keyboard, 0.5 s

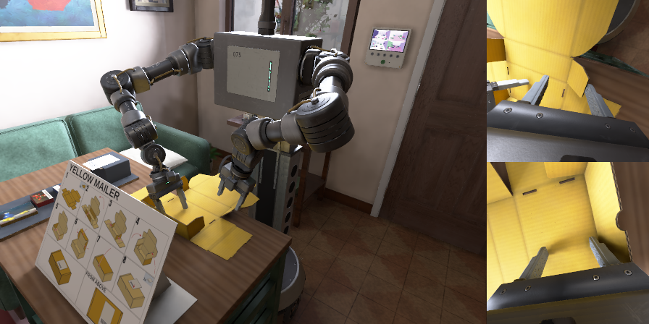R -211 611 801, 34 91 -25, -59 0 -81, 80. L -26 558 809, -26 95 19, 77 32 -55, 71. Base. Camera 629, 2 46 89, 100 -4 0

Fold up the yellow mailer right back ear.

R> x1 L> a41 f12 w29 x31 B 0 0 -0.1
